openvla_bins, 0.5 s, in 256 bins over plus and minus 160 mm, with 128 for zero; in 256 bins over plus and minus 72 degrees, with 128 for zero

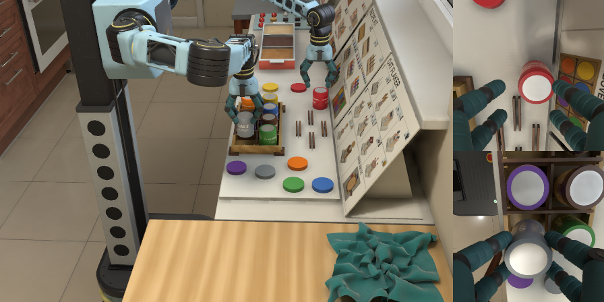R 55 -100 1631, 5 84 53, 99 1 -12, 31, tips 19 -24 130, 19 24 131, -19 25 131, -19 -25 131. L 301 -230 1823, 5 84 53, 99 2 -11, 48, tips 19 32 131, 19 -32 131, -19 -32 131, -19 32 131. Base. Camera 1673, -5 -84 -54

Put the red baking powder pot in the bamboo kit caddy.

128 128 128 128 128 128 39 128 128 128 128 128 128 128 128 128 128 128 128 130 128 128 128 128 128 109 128 128 128 128 128 128 128 128 128 128 128 128 128 128 128
